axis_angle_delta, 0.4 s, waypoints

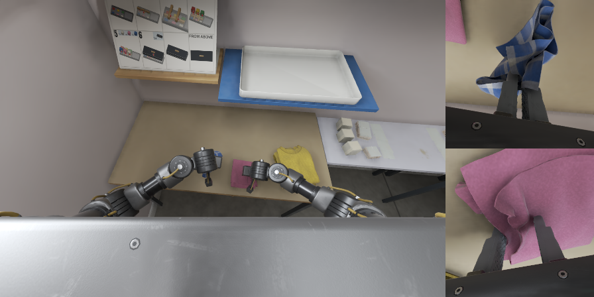R 453 -148 776, 33 3 -94, 13 99 8, 35. L 461 61 915, 45 1 -89, 13 99 8, 7. Base. Head 0 60. Camera 116 -1 1621, 50 0 -87, 0 -100 0

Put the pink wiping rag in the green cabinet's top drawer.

right position: 0.1 0.2 -0.1; rotation: 1.00 0.02 0.03 0.7; gripper: 2.9
left position: 0.1 0.1 0.0; gripper: 0.7
base: 0.0 0.0 0.0
